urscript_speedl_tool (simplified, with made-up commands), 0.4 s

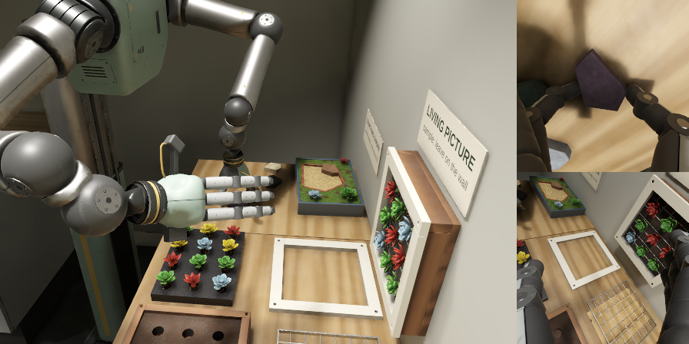R -41 366 559, 68 37 64, 73 -42 -54, 126, tips 0 -75 145, 23 74 147, 0 74 147, -23 74 147. L -64 700 1036, 2 100 1, -84 2 -54, 46, tips 0 33 145, 23 -96 135, 0 -30 146, -23 -96 135. Base. Camera 721, 1 49 87, 100 -1 0

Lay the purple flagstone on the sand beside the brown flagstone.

right: speedl(in_tool([0.000, 0.000, 0.000, 0.00, 0.00, 0.00]), a=5)
right: rq_move(0)
right: set_thumb([0.000, 0.000, 0.000])
right: set_index([0.000, 0.000, 0.000])
right: set_middle([0.000, 0.000, 0.000])
right: set_ring([0.000, 0.000, 0.000])
left: speedl(in_tool([0.004, -0.009, -0.044, 0.00, -0.01, -0.05]), a=5)
left: rq_move(192)
left: set_thumb([0.000, -0.003, 0.000])
left: set_index([0.000, 0.019, 0.012])
left: set_middle([0.000, 0.004, 0.000])
left: set_ring([0.000, 0.019, 0.012])
set_base([0.000, 0.000, 0.000])
